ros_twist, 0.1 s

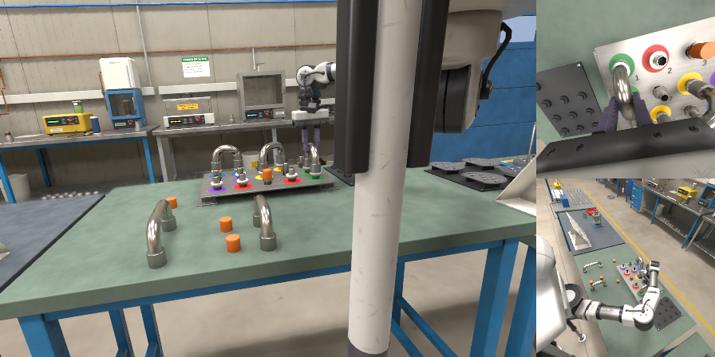R 768 16 128, 0 -1 -100, 0 100 -1, 25. Base. Camera -150 311 313, 95 -15 -29, -17 -98 -6

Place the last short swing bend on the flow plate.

twist: {linear: {x: 0.000, y: -0.001, z: -0.013}, angular: {x: 0.00, y: -0.03, z: 0.01}}
gripper: {position: 0.041}
cmd_vel: {linear: {x: 0.000, y: 0.000}, angular: {z: 0.00}}
